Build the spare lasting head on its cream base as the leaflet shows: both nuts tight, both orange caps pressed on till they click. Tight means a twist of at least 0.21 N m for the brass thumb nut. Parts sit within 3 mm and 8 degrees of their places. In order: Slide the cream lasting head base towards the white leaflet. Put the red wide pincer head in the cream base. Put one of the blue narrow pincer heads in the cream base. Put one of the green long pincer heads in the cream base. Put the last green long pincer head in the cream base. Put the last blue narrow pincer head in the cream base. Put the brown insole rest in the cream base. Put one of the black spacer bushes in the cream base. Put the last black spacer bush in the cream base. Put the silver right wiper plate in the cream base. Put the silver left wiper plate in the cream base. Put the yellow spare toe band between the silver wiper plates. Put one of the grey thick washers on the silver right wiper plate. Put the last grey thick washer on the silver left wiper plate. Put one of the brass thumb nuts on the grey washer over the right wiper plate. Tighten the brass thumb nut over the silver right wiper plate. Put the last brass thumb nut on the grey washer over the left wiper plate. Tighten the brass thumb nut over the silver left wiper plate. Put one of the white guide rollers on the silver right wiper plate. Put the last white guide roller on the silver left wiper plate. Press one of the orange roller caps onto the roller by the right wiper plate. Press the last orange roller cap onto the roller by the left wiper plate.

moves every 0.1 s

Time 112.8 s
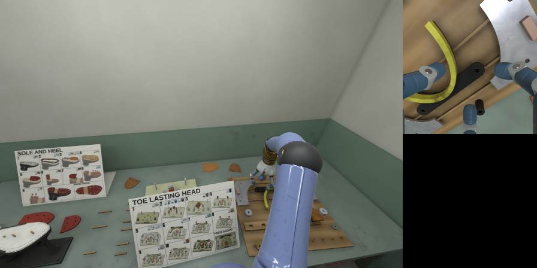C533 R585671391500600499460501592064t500460646i534520647m466520647e562569325

R549500469500508499500
R548500469500509500500
R548499469500509500500
R548499469500508500500e523498482
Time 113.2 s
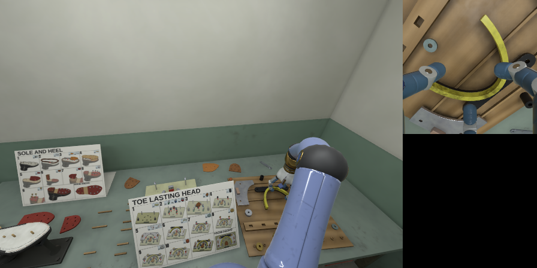C533 R605671378500600499471501596064t500460646i534520647m466520647e570566318

R547500470500508500500
R547501470500508500500
R545502471500508499500
R542503473500507499500
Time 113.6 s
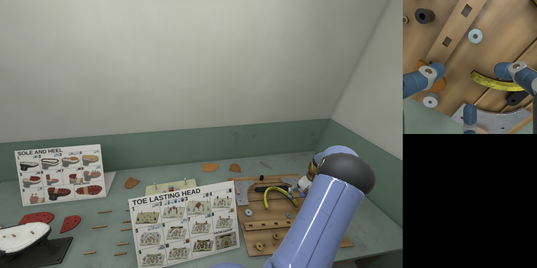C533 R624672365500600500482500598064t500460646i534520647m466520647e580567312

R539505475500507500500
R536508477500506500500
R527512482500505500500
R517512489500503499500
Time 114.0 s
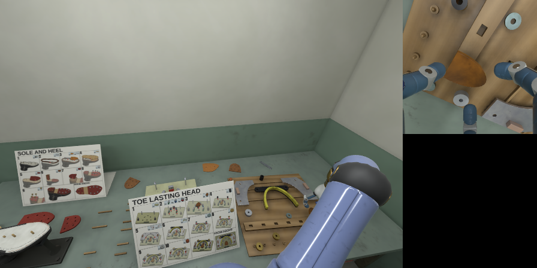C533 R637675358499600500490500599064t500460646i534520647m466520647e587571309

R507508495
hold
R500500500
hold
R500502500
